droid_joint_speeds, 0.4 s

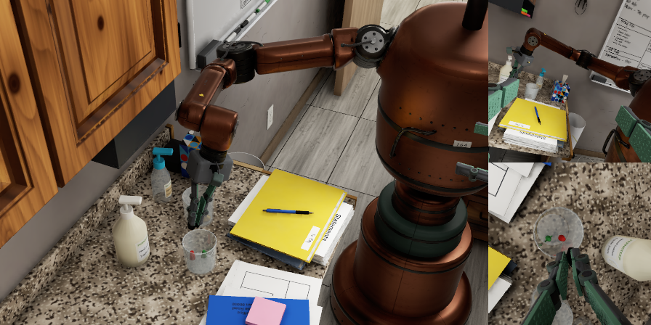R joints 52 75 -32 81 -110 87 -38, 652 -505 139, 25 -16 -96, 74 -61 29, 8. L joints 37 32 2 112 -64 79 -35, 443 63 397, -12 -99 -7, -99 11 8, 138. Torso joints 314. Camera 1582 31 1192, -71 -31 -63, -41 91 1

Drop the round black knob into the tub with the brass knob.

[-0.86, 0.78, 0.28, 0.63, 0.29, -0.66, -0.02, 1.00, 0.00, 0.00, 0.00, 0.00, 0.00, 0.00, 0.00, 0.00, 0.001]
